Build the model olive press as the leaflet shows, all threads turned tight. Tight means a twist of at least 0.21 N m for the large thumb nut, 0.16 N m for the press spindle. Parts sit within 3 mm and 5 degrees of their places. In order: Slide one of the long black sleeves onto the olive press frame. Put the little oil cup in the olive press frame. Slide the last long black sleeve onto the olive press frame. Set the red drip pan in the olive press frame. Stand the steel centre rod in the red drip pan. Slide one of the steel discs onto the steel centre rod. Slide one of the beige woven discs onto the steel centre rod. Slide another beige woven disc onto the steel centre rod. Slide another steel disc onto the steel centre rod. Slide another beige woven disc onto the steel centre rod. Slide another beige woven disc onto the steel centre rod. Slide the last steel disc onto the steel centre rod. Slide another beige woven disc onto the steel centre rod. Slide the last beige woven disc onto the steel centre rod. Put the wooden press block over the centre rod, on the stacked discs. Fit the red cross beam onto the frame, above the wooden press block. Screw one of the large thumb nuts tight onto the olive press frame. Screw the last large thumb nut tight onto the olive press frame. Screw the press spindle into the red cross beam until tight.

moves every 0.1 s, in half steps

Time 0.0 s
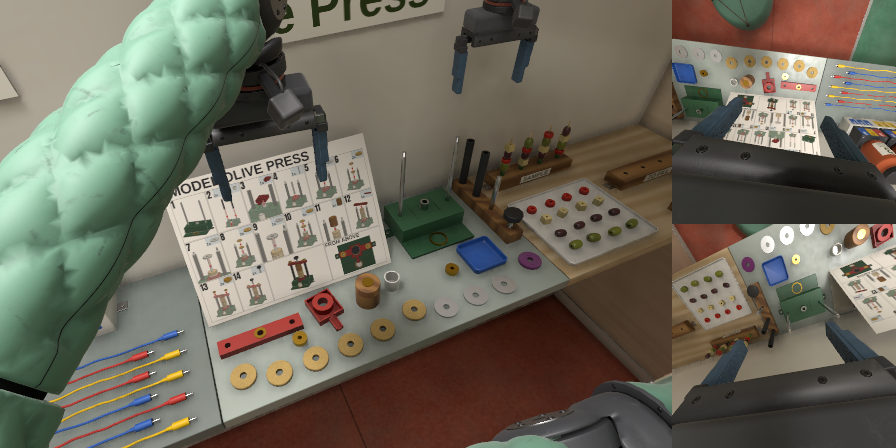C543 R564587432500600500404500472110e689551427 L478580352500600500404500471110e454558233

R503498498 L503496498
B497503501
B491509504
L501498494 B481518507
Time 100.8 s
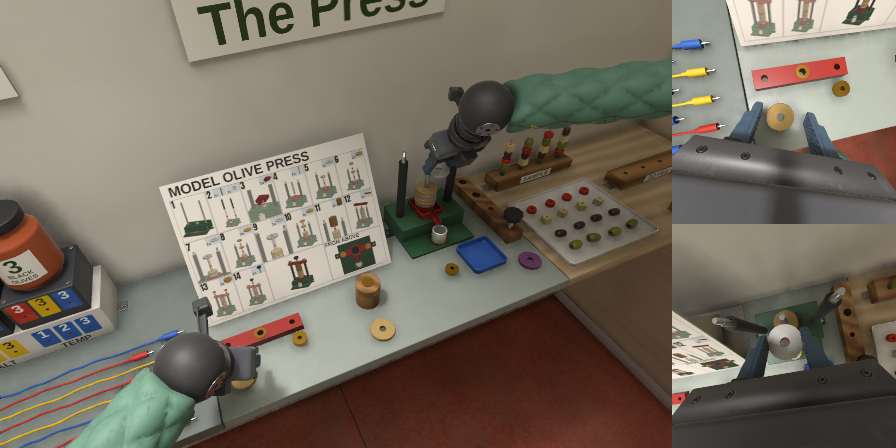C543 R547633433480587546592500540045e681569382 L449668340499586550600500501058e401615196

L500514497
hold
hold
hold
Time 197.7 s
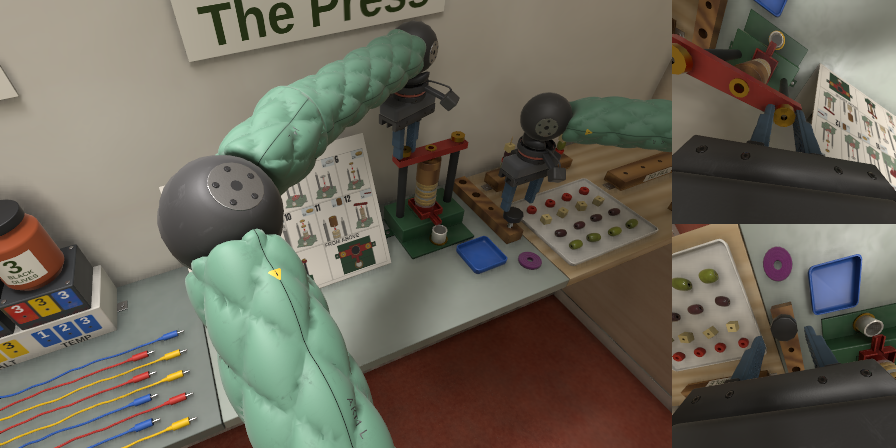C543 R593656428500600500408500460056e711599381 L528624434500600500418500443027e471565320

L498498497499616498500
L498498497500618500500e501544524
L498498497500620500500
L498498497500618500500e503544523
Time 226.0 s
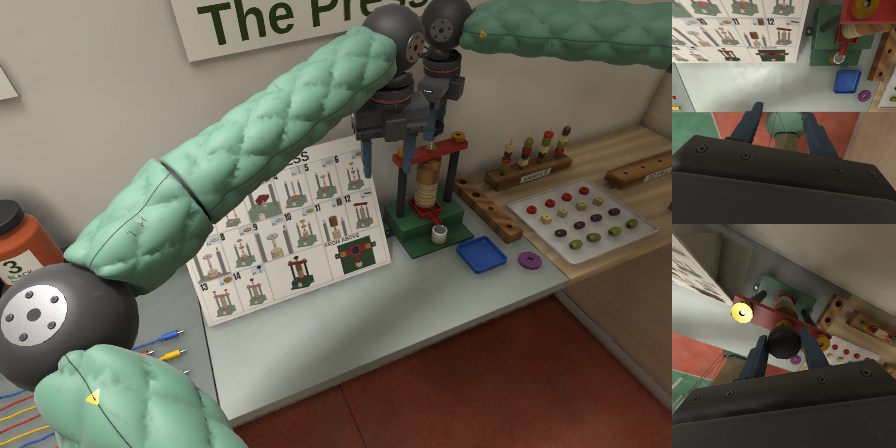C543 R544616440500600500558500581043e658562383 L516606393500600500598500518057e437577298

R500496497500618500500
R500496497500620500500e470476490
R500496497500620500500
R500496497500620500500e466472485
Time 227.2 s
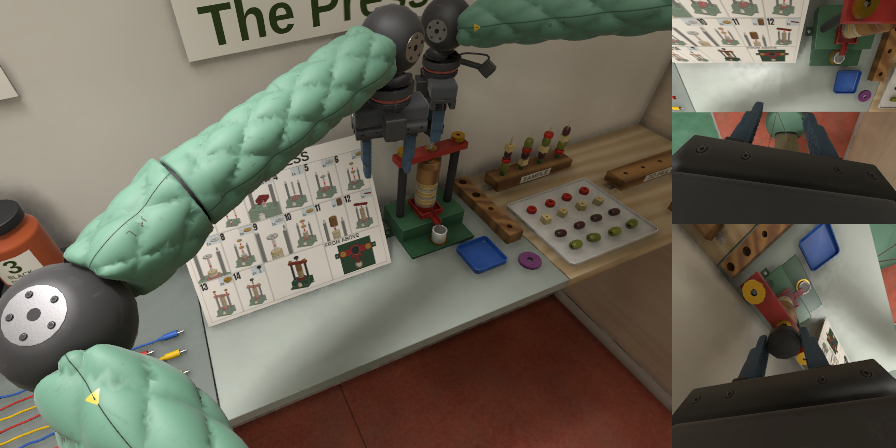C543 R544616440500600500495500400043e647538367 L516606393500600500598500518057e437577298

hold
hold
R500496497500500500500
hold
R500496497500500500510
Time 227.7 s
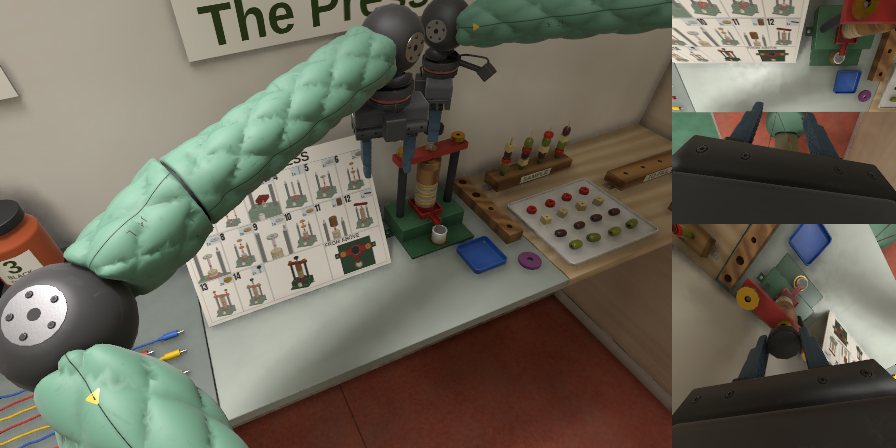C543 R544616440500600500485500401043e646537366 L516606393500600500598500518057e437577298

R500496497500498500509
R500496497500482500500e501538532
R500496497500442500500
R504500499500404500500
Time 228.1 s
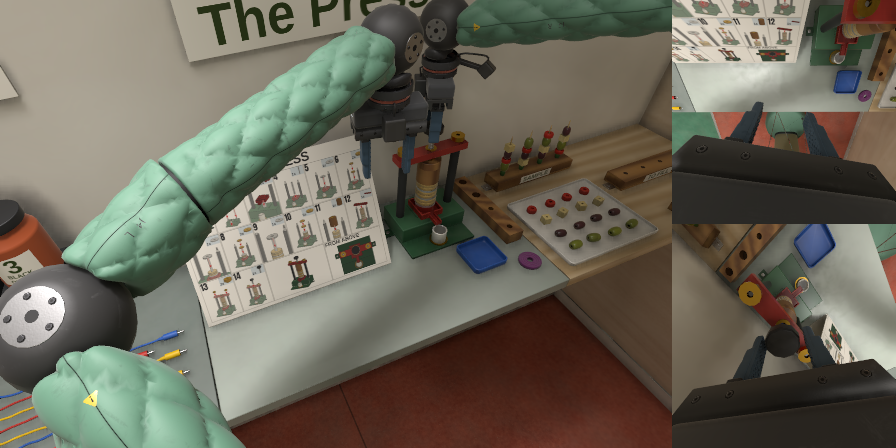C543 R543616440500600500503500400052e649541370 L516606393500600500598500518057e437577298

R502498499500384500500
R503498498500378500500
R500496497500376500500
R500496497500376500500
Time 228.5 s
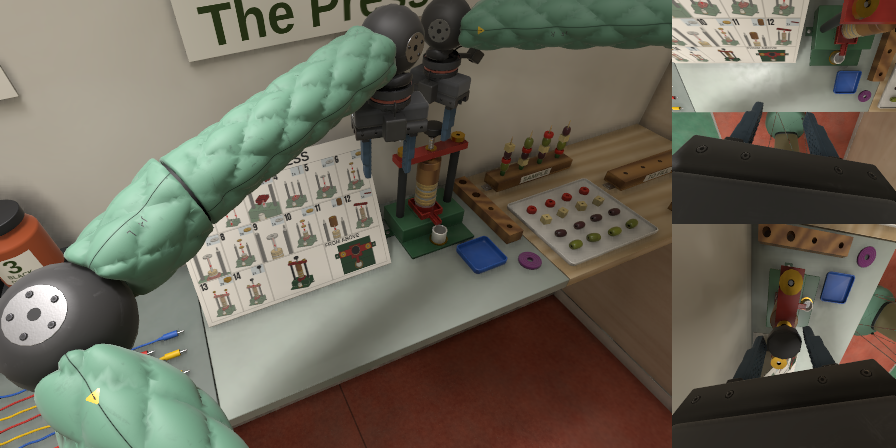C543 R544616440500600500578500437052e655550377 L516606393500600500598500518057e437577298

R499498496500380500500e498552534
R499498496500380500500
R499496496500380500500e493546528
R502498499500380500500
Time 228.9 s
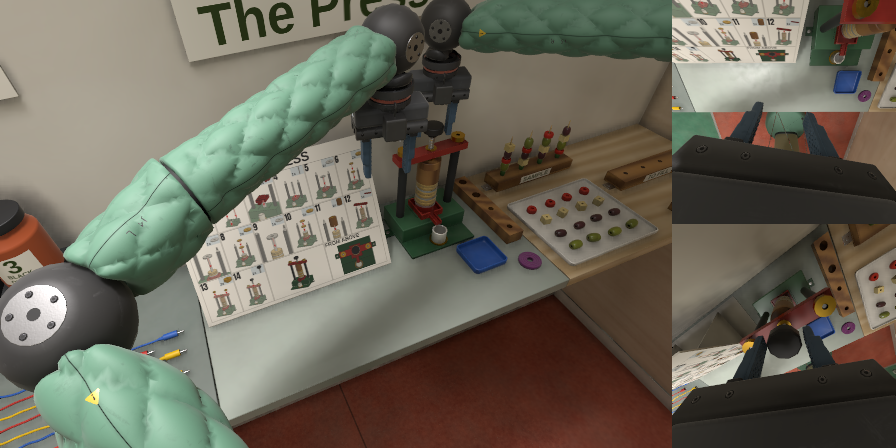C543 R544616440500600500598500518052e657558382 L516606393500600500598500518057e437577298

R500498497500384500500
R500498497500384500500e489544526
R500496497500388500500e485528516
R500496497500394500500e482522513
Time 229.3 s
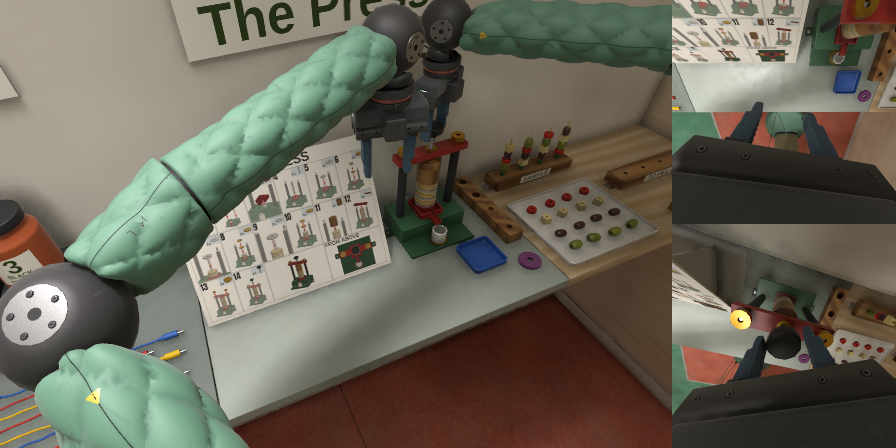C543 R544616440500600500554500584052e659564385 L516606393500600500598500518057e437577298

R499496496500394500500
R499498496500388500500e486536521
R500498497500384500500
R500498497500386500500 L500498497
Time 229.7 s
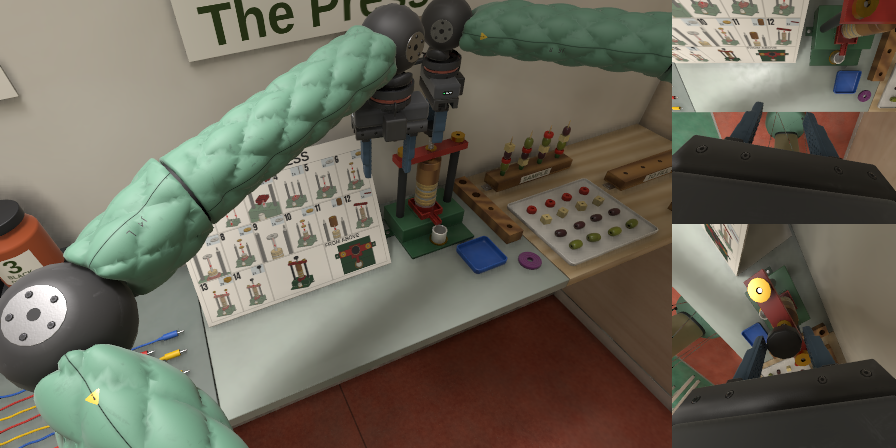C543 R544616440500600500478500598052e660569387 L516606393500600500598500518057e437577298

R500498497500384500500e486538518
R500496497500384500500
R499496496500384500500
R500498497500382500500e482534516
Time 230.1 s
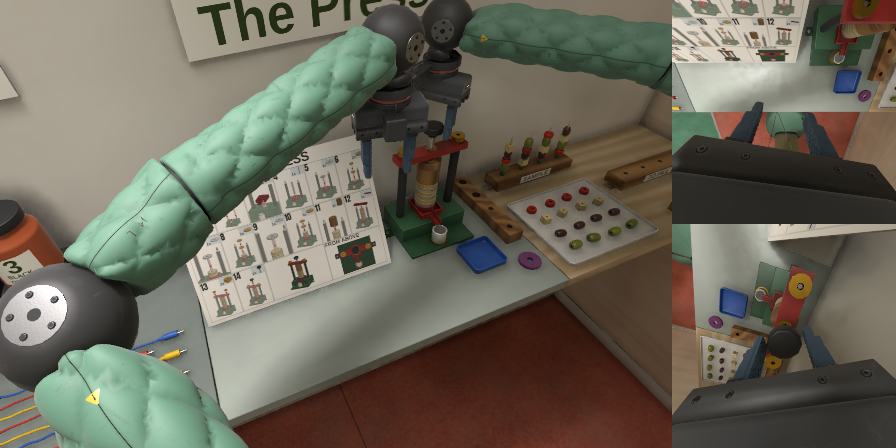C543 R544616440500600500413500549052e660575390 L516606393500600500598500518057e437577298

R500498497500384500500
R499496498500382500500
R499496498500384500500e481530514
R500498497500384500500
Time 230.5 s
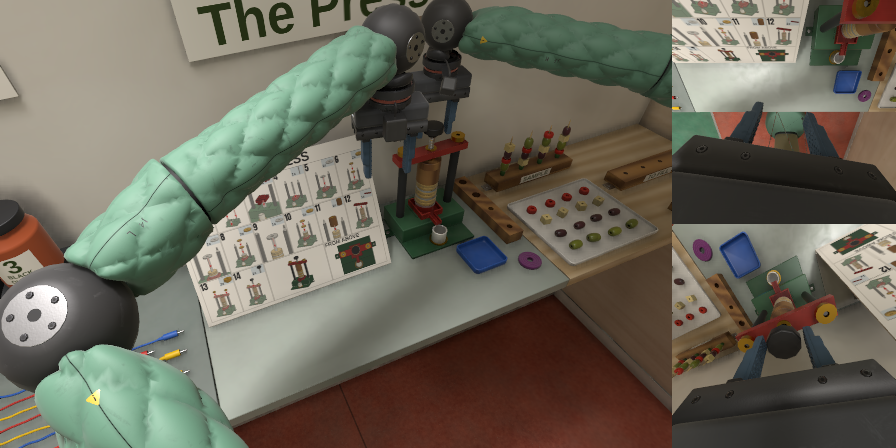C543 R544616440500600500405500468052e660580392 L516606393500600500598500518057e437577298

R499496496502390499500
R499498496502424499500
R499496496500468500500
R500496497500494500500
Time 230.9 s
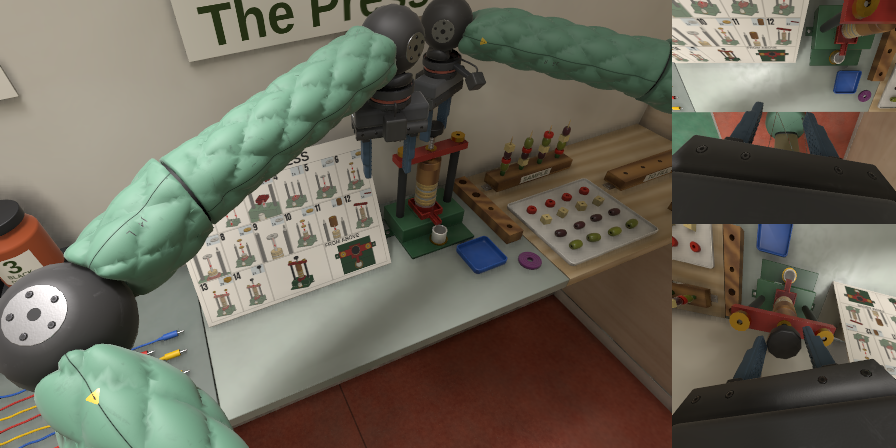C543 R544616440500600500435500424052e660583393 L516606393500600500598500518057e437577298

hold
R500498497500502500484
R499498496500502500500
R498496497500508500500e481500502
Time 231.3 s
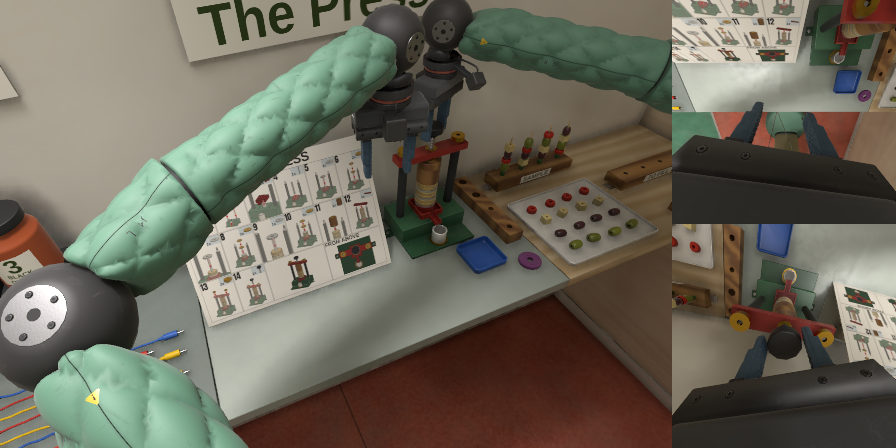C543 R544616440500600500435500424043e660583393 L516606393500600500598500518057e437577298

R499496498500546500500e480492500
R499496498500588500500
R499496498500612500500
R499496498500618500500e482484496
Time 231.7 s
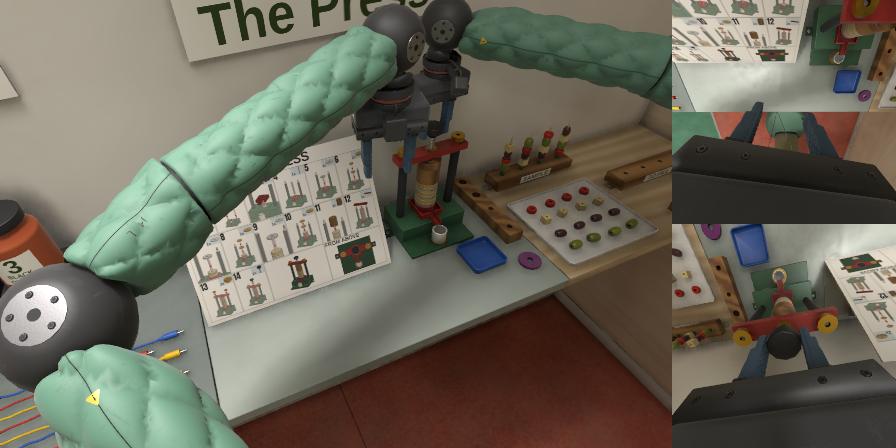C543 R544616440500600500406500466043e660580392 L516606393500600500598500518057e437577298

R499496498500618500500
R499496498502618499500
R500496497502620499500e482484496
R500496497500616500500
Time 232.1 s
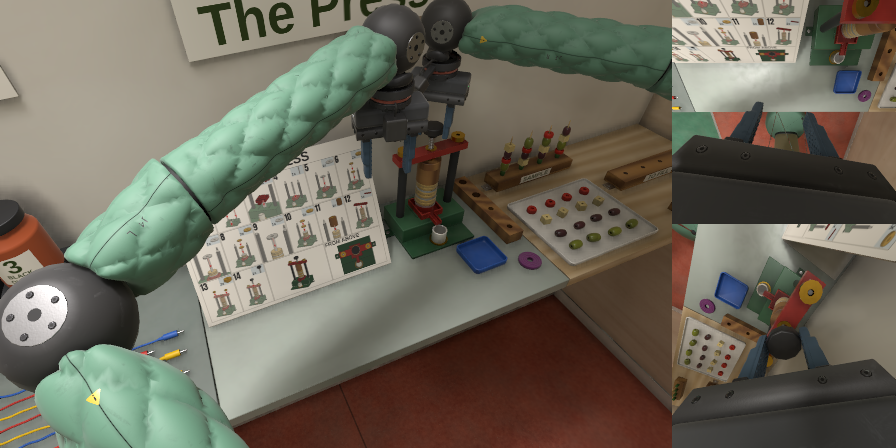C543 R544617440500600500412500547043e660575390 L516606393500600500598500518057e437577298

R500496497500618500500e481480494
R500496497500618500500
R500496497500618500500
R500496497499618498500e477480493
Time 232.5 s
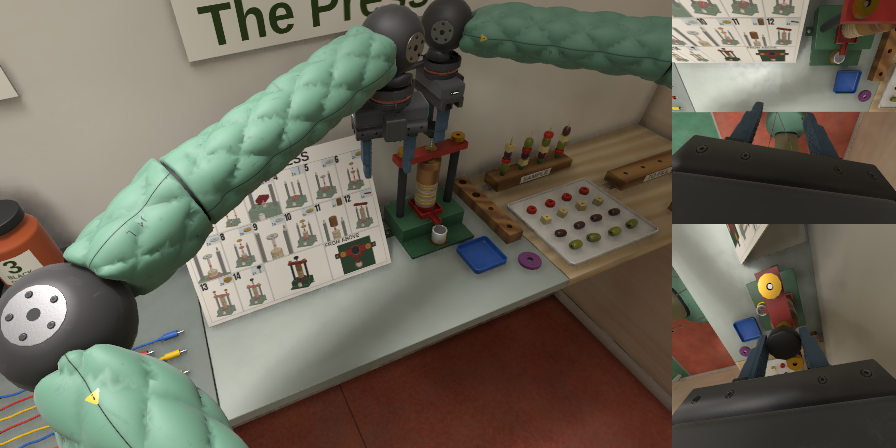C543 R544617440499600500476500597043e660570388 L516606393500600500598500518057e437577298

R500496497499618498500
R500496497499618498500
R500496497500616500500e474478492
R500496497500618500500
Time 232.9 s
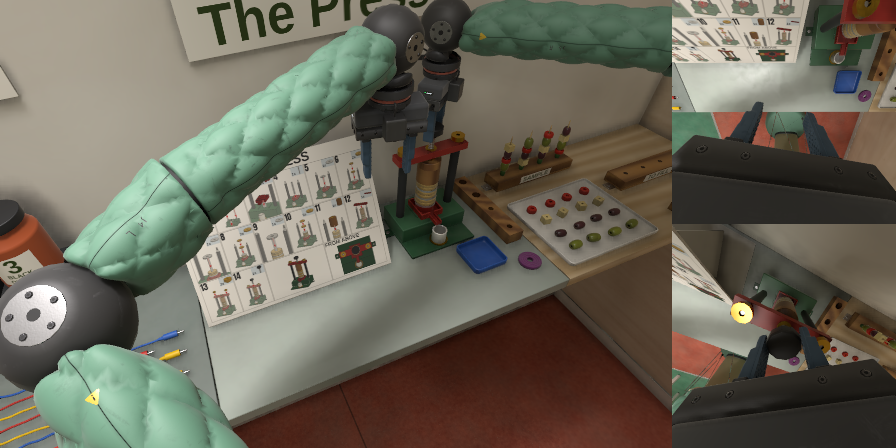C543 R544617440500600500556500583043e659563384 L516606393500600500598500518057e437577298

R500496497500618500500
R500496497500618500500e472476489
R500496497500620500500
R499496496500622500500
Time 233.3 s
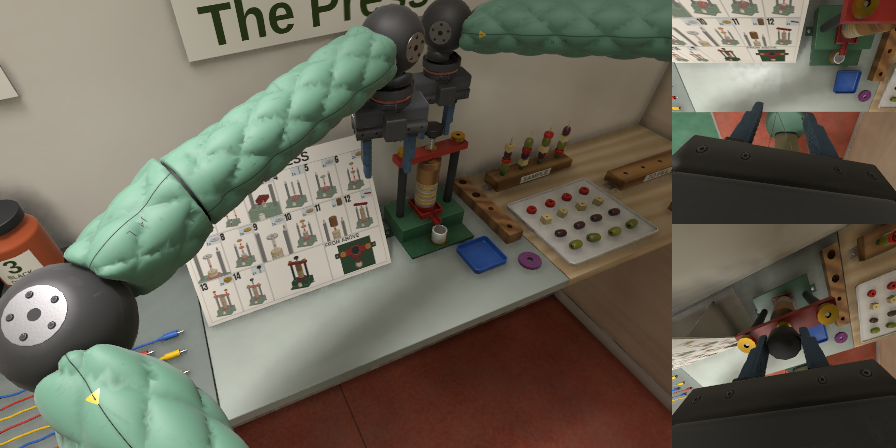C543 R544617440500600500599500513043e657556380 L516606393500600500598500518057e437577298

R500496497500624500500e466472485
R499496496500624500500
R499496496500622500500
R499496496500624500500e458472481
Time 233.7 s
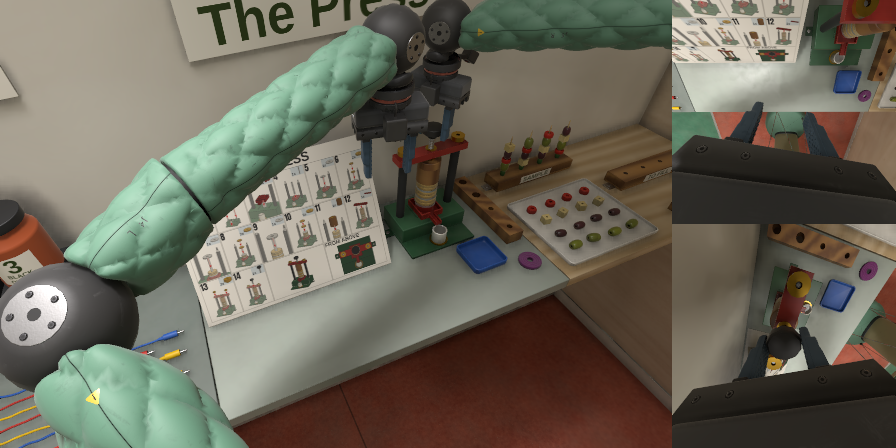C543 R544617440500600500572500431043e654548375 L516606393500600500598500518057e437577298

R499496496500622500500
R499496496500624500500
R500496497500610500500
R499496498499570498500e458486491
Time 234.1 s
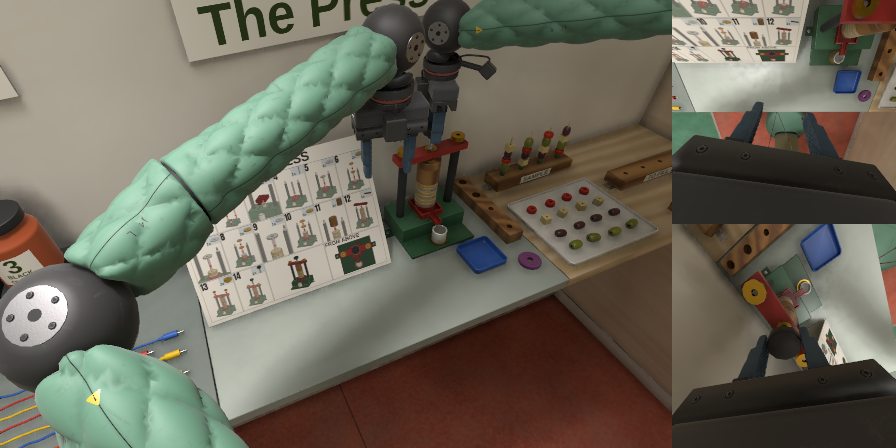C543 R544617440499600500497500400043e649540369 L516606393500600500598500518057e438577298

R499496498499526498500
R499496498500504500500
hold
hold
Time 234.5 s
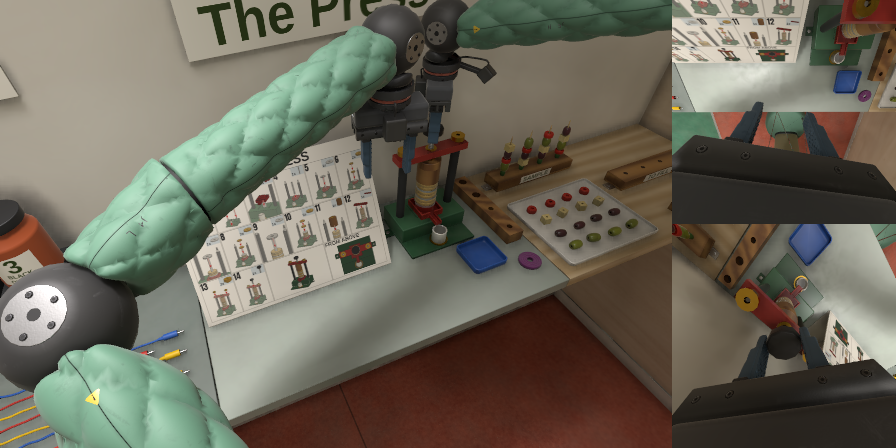C543 R544617440500600500485500401043e647538367 L516606393500600500598500518057e437577298

R499496498500496500510e490524520
R498496497500488500509e499538531
R500496497500450500500e513556543
R503498498500408500500
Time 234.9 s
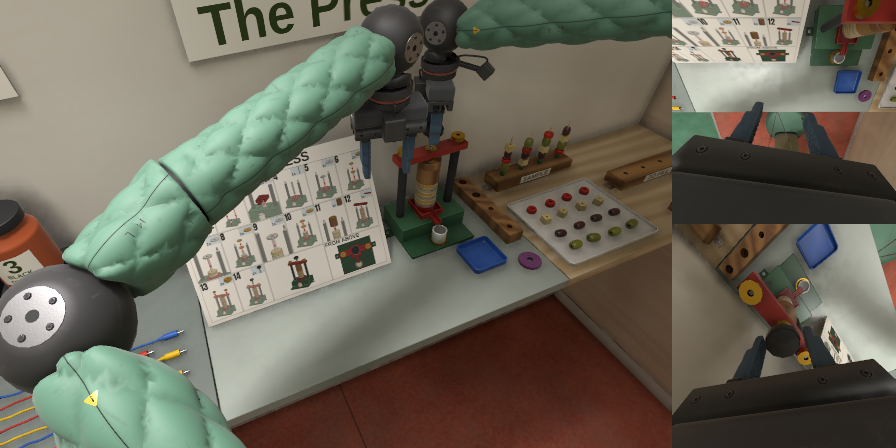C543 R543617440500600500508500400052e649542371 L516606393500600500598500518057e437577298

R504498499501384502500
R500496497501378502500
R500496497500376500500e502554539
R499498496500378500500
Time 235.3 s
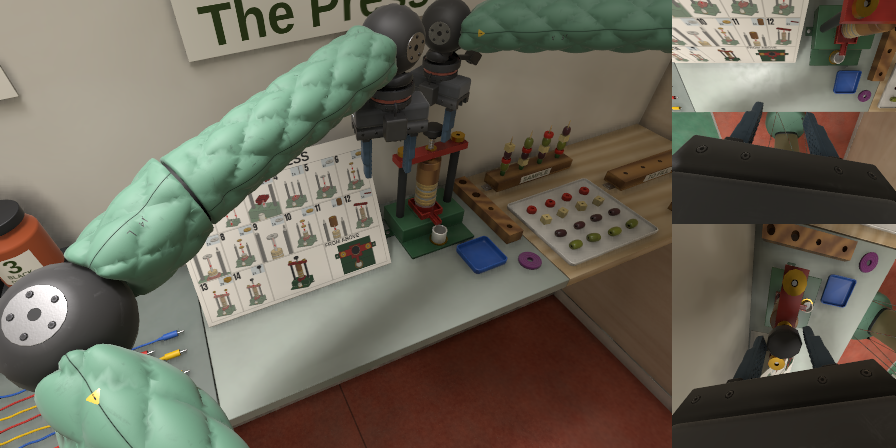C543 R544617440500600500581500442052e655551377 L516606393500600500598500518057e437577298

R500498497500378500500
R500498497500378500500e493550530
R500498497500378500500
R499496496500380500500
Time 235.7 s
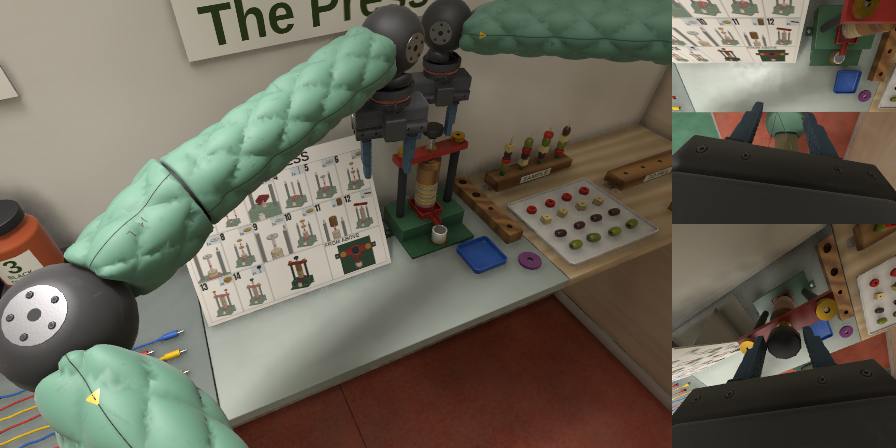C543 R544617440500600500597500525052e658559382 L516606393500600500598500518057e437577298

R500498497500382500500
R500496497500386500500e487540522
R500498497500386500500e484526515
R500496497500392500500e482520513
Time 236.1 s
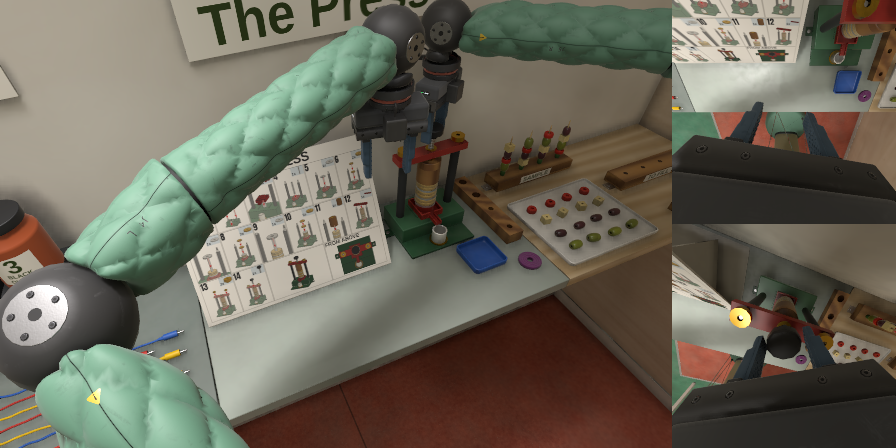C543 R544617440500600500549500587052e659565385 L516606393500600500598500518057e437577298

R500496497500394500500
R500498497500388500500
R500498497500386500500e484538519
R499498498500386500500
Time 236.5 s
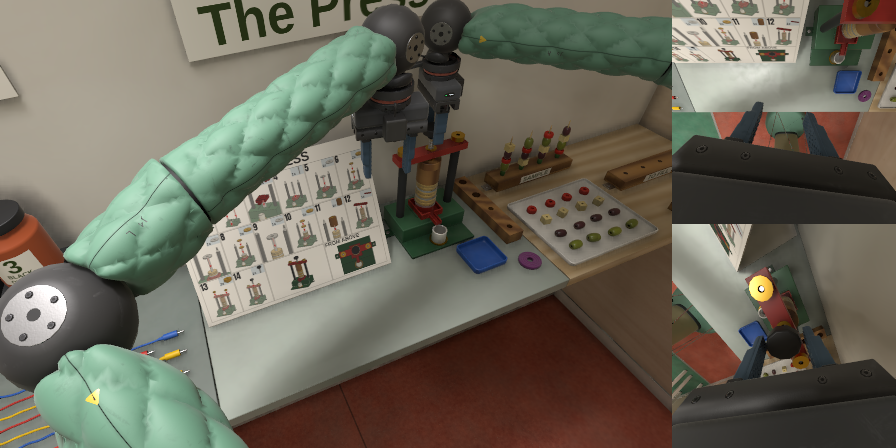C543 R544617440500600500471500596052e660570388 L516606393500600500598500518057e437577298

R499496496500384500500
R499498496500384500500e485534516
R500496497500384500500
R500496497500384500500
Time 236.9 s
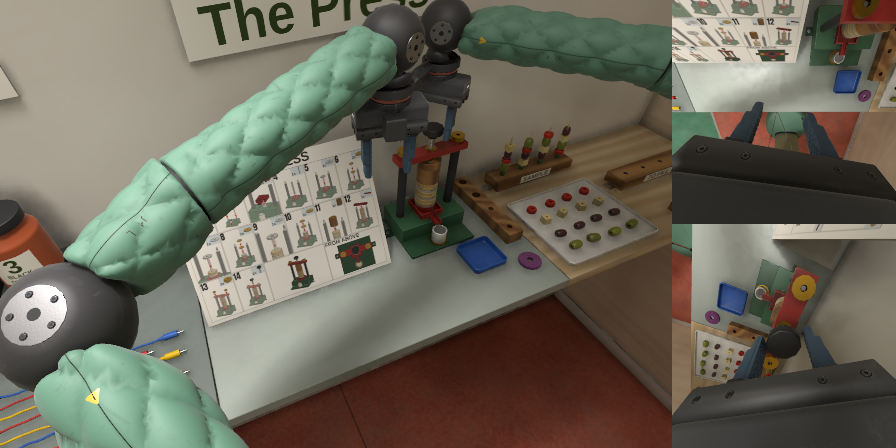C543 R544617440501600500410500543052e660575390 L516606393500600500598500518057e437577298

R500498497500384500500e484534515
R500498497500382500500
R500498497500384500500e482528513
R500498497500384500500
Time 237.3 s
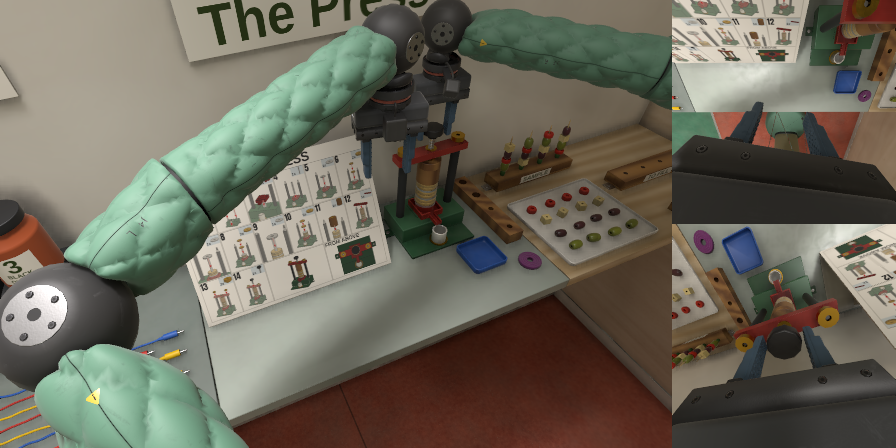C543 R544617441500600500407500462052e660581392 L516606393500600500598500518057e437577298

R499496496500386500500
R499498496500414500500
R499496498500462500500
hold
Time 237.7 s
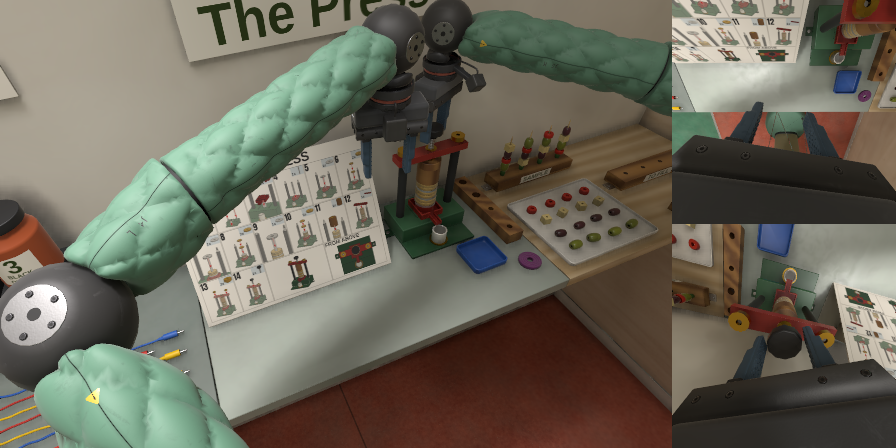C543 R544617441500600500436500423052e660584393 L516606393500600500598500518057e437577298

hold
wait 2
R499498496500502500484
R500498497500510500500e486500501
R500496497500548500500e484492499
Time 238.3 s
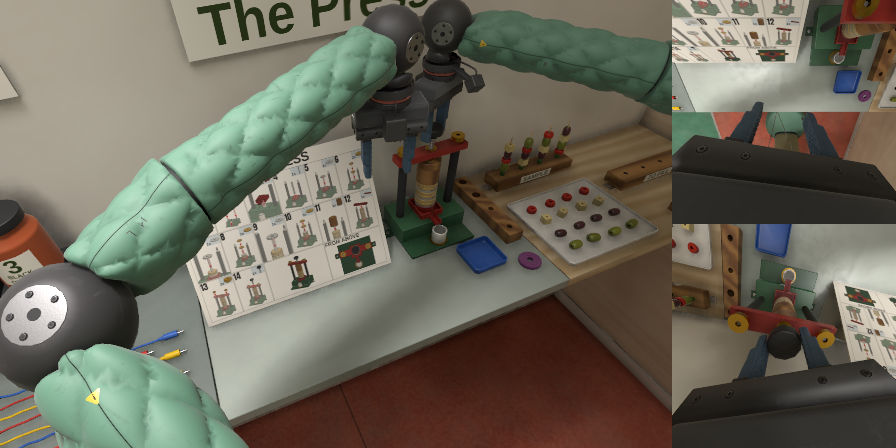C543 R544617440500600500431500428043e660584393 L516606393500600500598500518057e437577298

R500496497502590499500
R500496497502610499500
R500496497500616500500e482486496
R500496497500616500504
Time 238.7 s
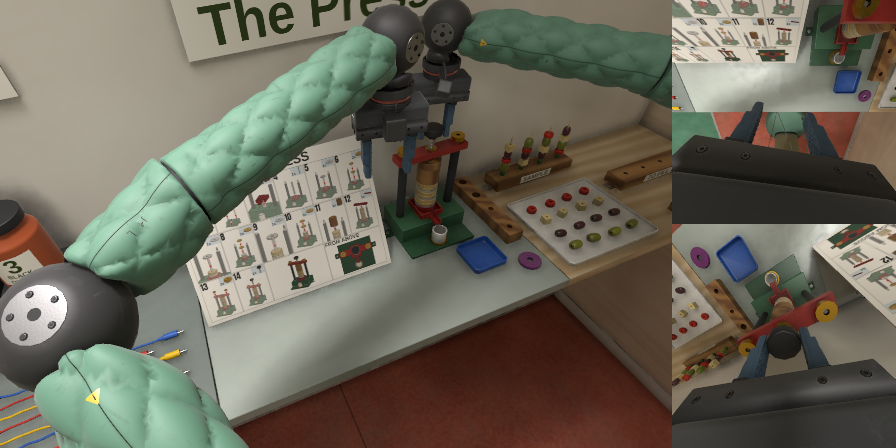C543 R544618440500600500400500497043e660580392 L516606393500600500598500518057e437577298

R500496497500618500500
R500496497500614500500e480484497
R500496497500616500500
R500496497500614500500
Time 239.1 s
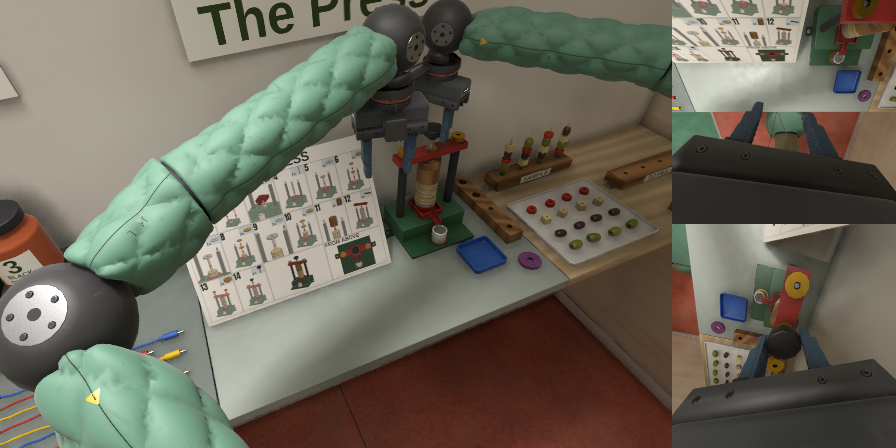C543 R544618440500600500430500571043e660575390 L516606393500600500598500518057e437577298

R500496497499614498500e479484496
R500496497499616498500
R500496497499614498500
R500496497499614498500e475480494
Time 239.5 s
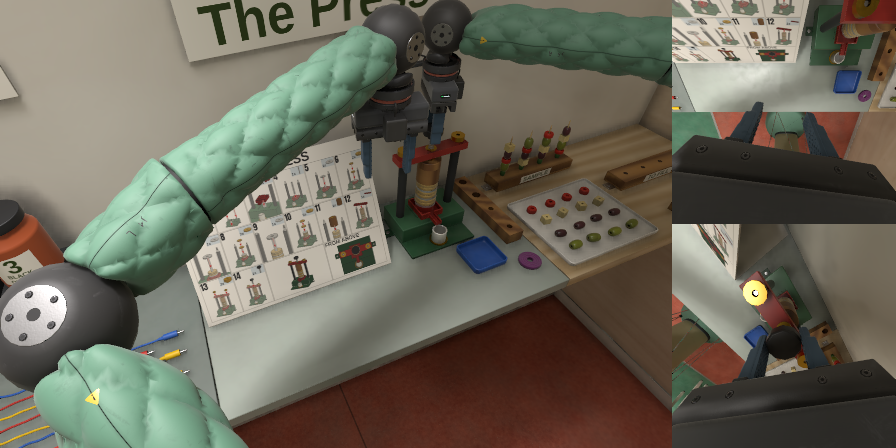C543 R544618440500600500505500600043e660570388 L516606393500600500598500518057e437577298

R500496497499614498500
R500496497500616500500
R500496497500618500500e474478492
R500496497500618500500
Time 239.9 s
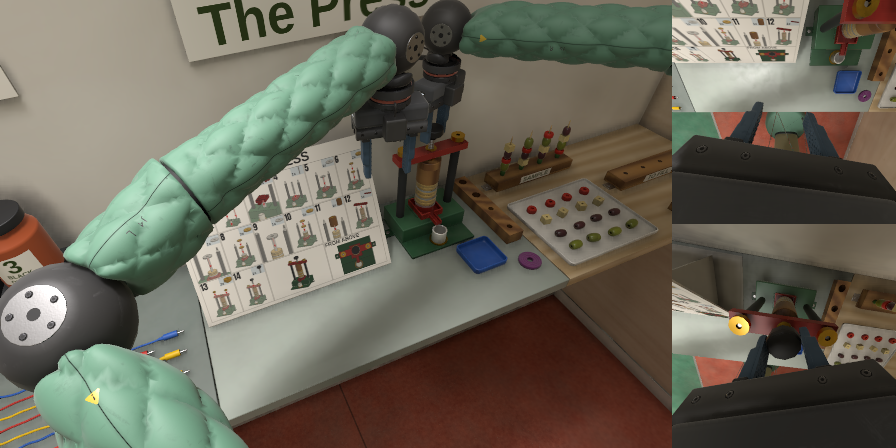C543 R544618440500600500578500563043e659563384 L516606393500600500598500518057e437577298

R500496497500620500500
R500496497500622500500e470476487
R500496497500624500500
R500496497500620500500e466472485
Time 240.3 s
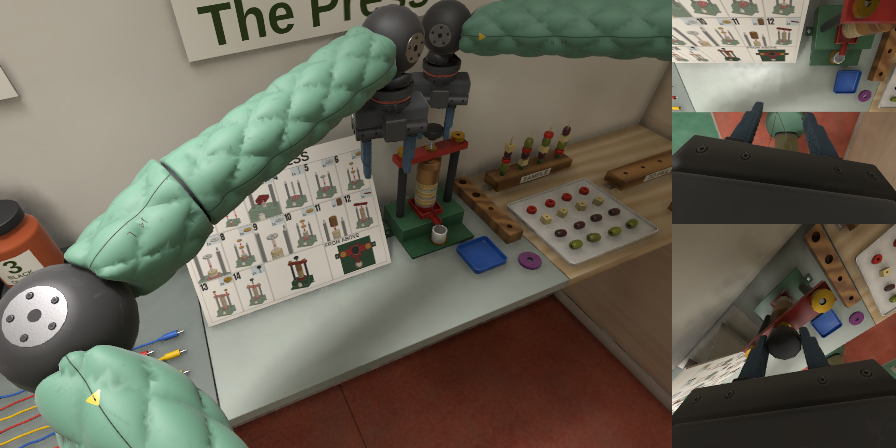C543 R544618440500600500598500482043e657556380 L516606393500600500598500518057e438577298

R500496497500618500500
R500496497500622500500
R500496497500622500500e460470483
R500496497500622500500
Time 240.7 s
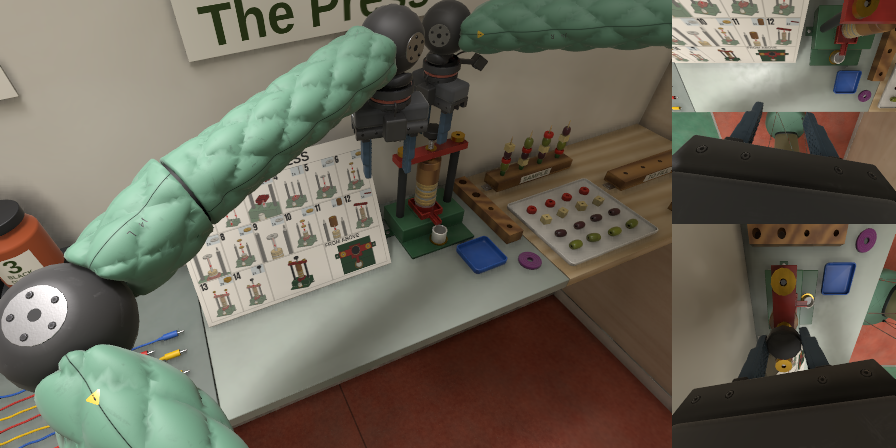C543 R544618440499600500550500413043e653548375 L516606393500600500598500518057e437577298

R500496497500622497500
R500496497500604497500
R500496497500562500500
R500496497500522500490
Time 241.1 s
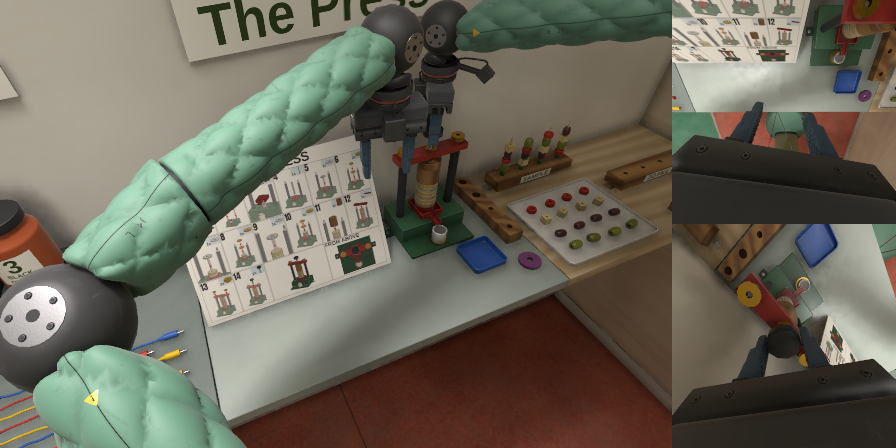C543 R543618440500600500494500400043e649541370 L516606393500600500598500518057e437577298

R503496498
hold
hold
R503496498500502500504
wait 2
R503496498500502500510
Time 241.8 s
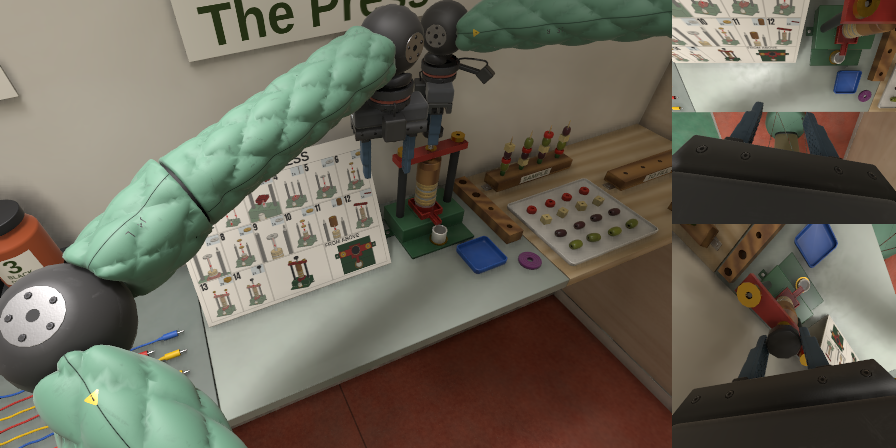C543 R543618440500600500494500400043e649541370 L516606393500600500598500518057e437577298

R503496498500502500509
hold
R500496497500498500500
R499498496500480500500e500540533
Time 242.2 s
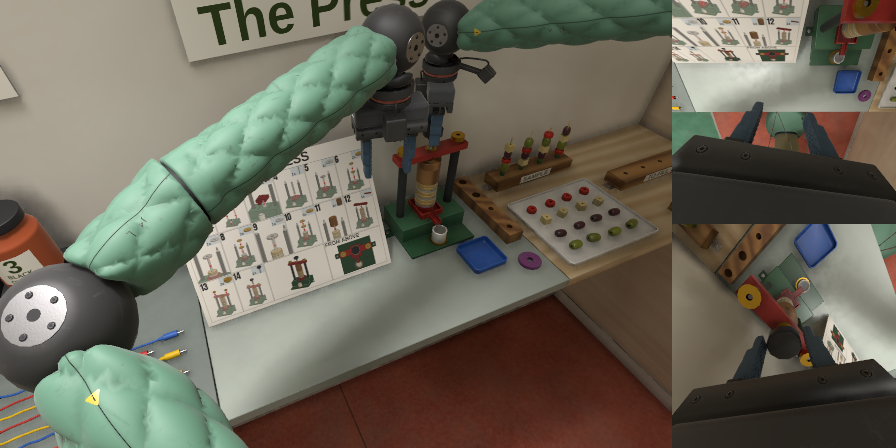C543 R544618440500600500494500400052e649541370 L516606393500600500598500518057e437577298

R499498496500440500500e522580559
R503500500500408500500
R504498502500394500500
R500496497500390500500
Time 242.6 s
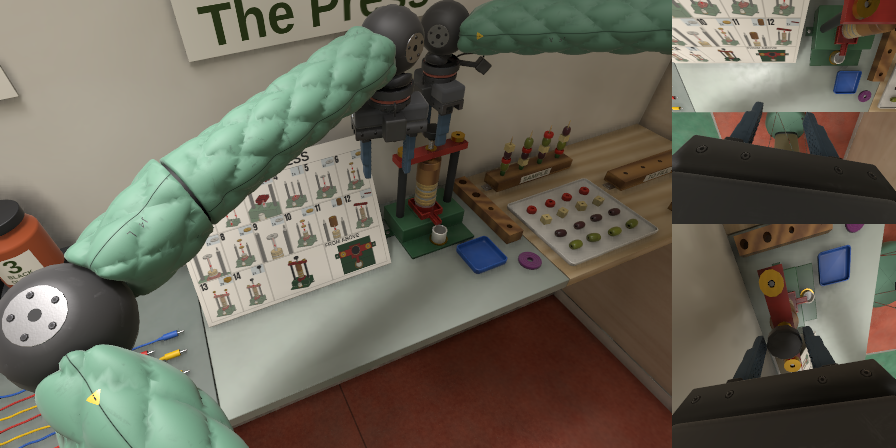C543 R544618441500600500549500413052e655552378 L516606394500600500598500518057e437577298

R499496496500392500500
R499496496500408500500
R500498497500448500500
R500498497500482500500
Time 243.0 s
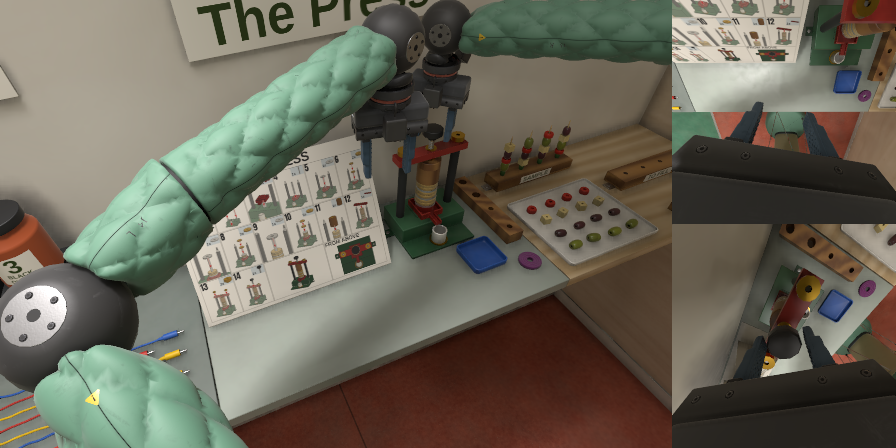C543 R544618440500600500590500457052e658559382 L516606393500600500598500518057e437577298

hold
hold
R499496496500504500484
R499496496500510500500
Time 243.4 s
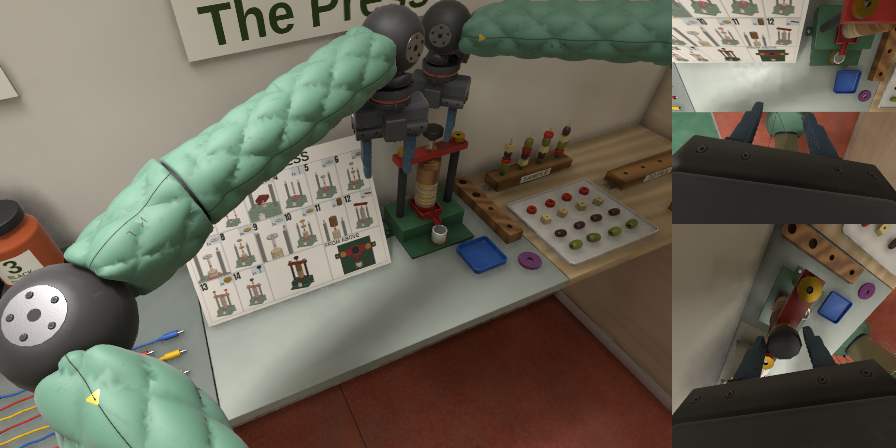C543 R544618440500600500590500457052e658559382 L516606393500600500598500518057e437577298

R500496497500536500500
R500498497500558500500
R500498497500548500500
hold
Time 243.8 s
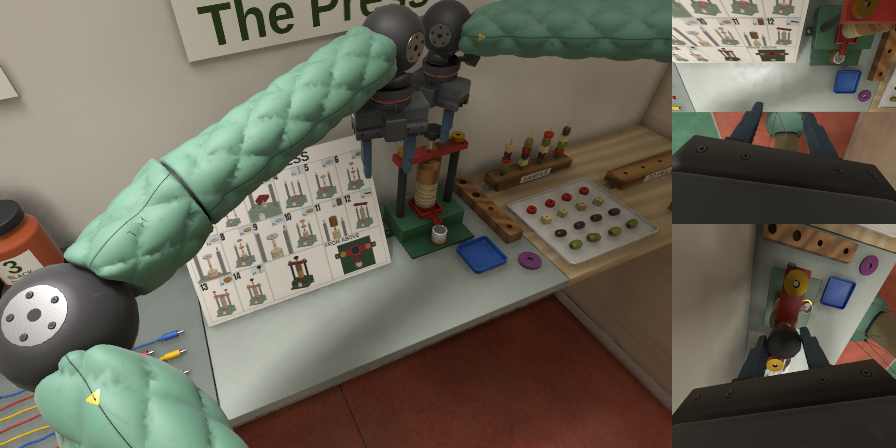C543 R544618440500600500575500434043e657557381 L516606393500600500598500518057e437577298

R500496497500506500492
hold
R502496499500504500504
hold
hold
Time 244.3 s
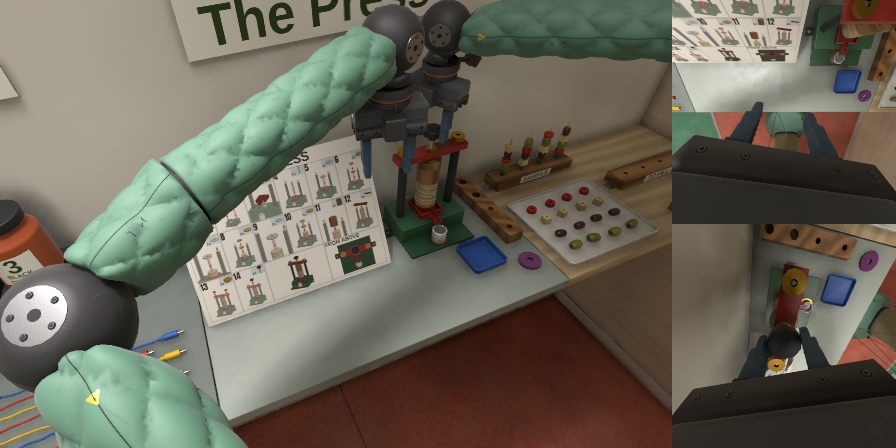C543 R544618440500600500574500432043e657557381 L516606393500600500598500518057e437577298

R500496497500536500500e477496500
R500496497500566500500
R500496497502554499500
R500496497502524499490
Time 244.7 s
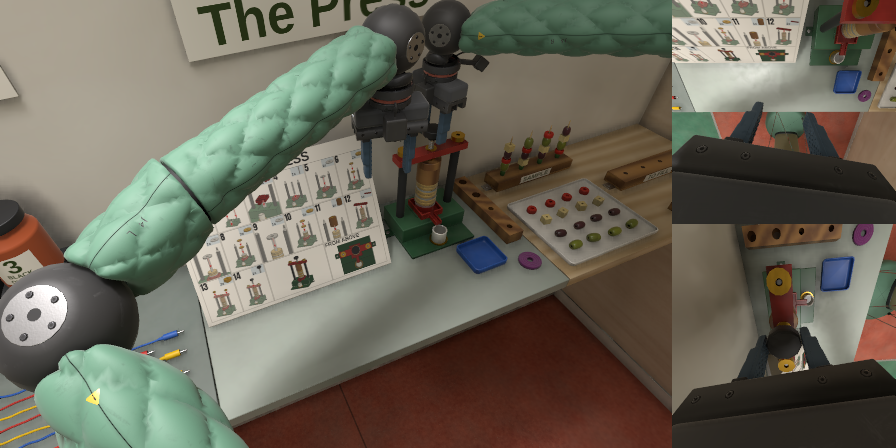C543 R544618440500600500551500414043e656554379 L516606393500600500598500518057e437577298

hold
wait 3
R500496497500504500504
hold
hold
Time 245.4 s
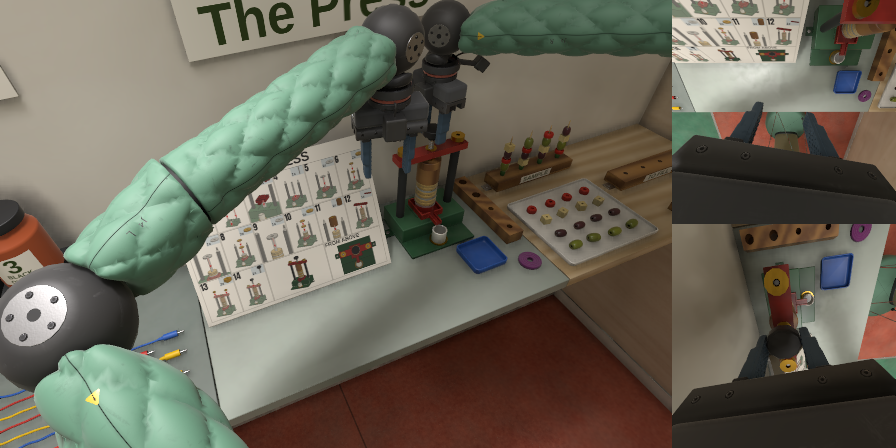C543 R544618440500600500549500413043e656553379 L516606393500600500598500518057e437577298

R500496497500502500514
hold
R500494497
R500482497
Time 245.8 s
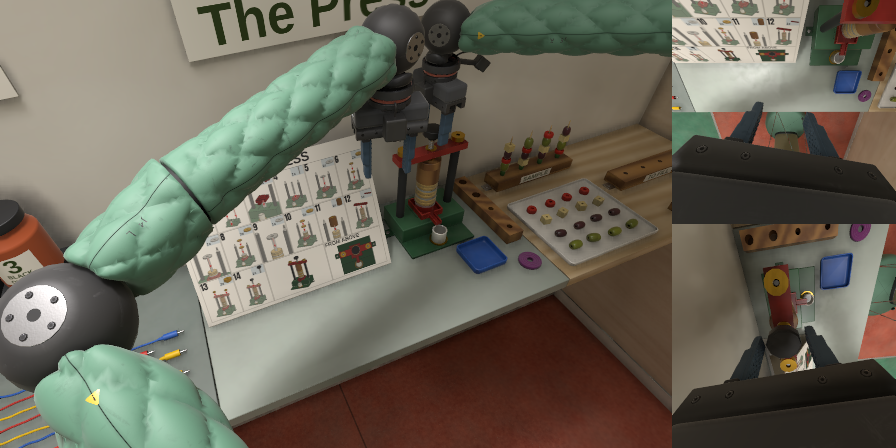C543 R544618440500600500548500413057e656553379 L516606393500600500598500518057e437577298

R500460497
R501424494
R505398486
R517392460
